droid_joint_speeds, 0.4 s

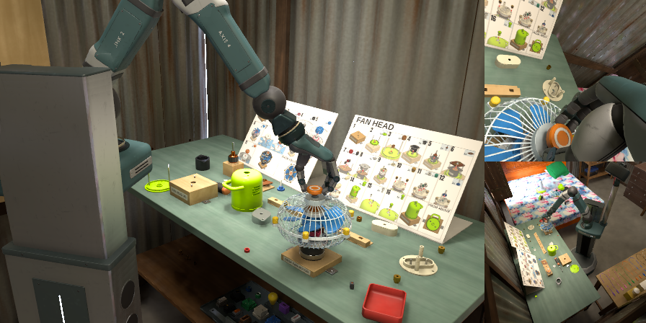R joints 82 26 120 -3 0, 148 -519 204, 0 0 -100, 14 -99 0, 31, tips 15 22 124, 22 67 126, 4 69 126. Torso joints 713. Base. Camera -836 -598 615, 91 24 -33, 26 -97 0

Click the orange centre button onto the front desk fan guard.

[0.00, 0.04, 0.00, -0.04, 0.00, 0.83, 0.000, 0.000, 0.000, 0.000, 0.000, 0.000, 0.000, 0.000, 0.000, 0.000, 0.000, 0.000, 0.000]
